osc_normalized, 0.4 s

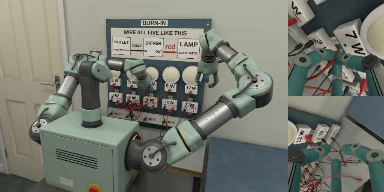R 503 -328 373, 56 1 -83, -83 -2 -56, 23, tips 0 -19 147, 17 10 146, -17 10 147. L 618 4 288, 78 0 -63, 63 0 78, 4, tips 0 7 143, 11 -4 145, -11 -4 145. Base. Camera -505 -367 583, 91 32 -28, 34 -94 2

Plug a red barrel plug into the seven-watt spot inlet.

[0.000, 0.000, 0.000, 0.000, 0.000, 0.000, 0.68, 0.000, 0.000, 0.000, 0.000, 0.000, 0.000, 0.000, 0.000, 0.000, 0.082, -0.003, 0.004, 0.001, 0.028, 0.007, 0.88, 0.000, 0.000, 0.000, 0.000, 0.000, 0.000, 0.007, -0.001, 0.000, 0.000, 0.000, 0.000]
